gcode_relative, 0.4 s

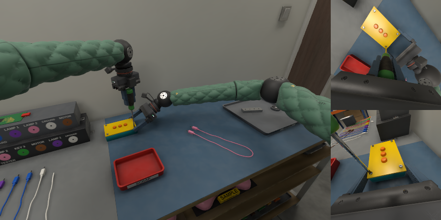R 912 23 32, 13 87 -47, 99 -15 0, 100. L 873 33 181, 0 0 -100, 33 -94 0, 29. Base. Camera 267 210 487, 74 -44 -51, -53 -85 -4

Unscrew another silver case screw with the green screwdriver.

T1 G91 G1 X0.0 Y0.0 Z0.0 A0.0 B0.0 C0.0 S87.6
T2 G91 G1 X0.6 Y-0.9 Z0.1 A-0.1 B-0.1 C47.5 S10.4
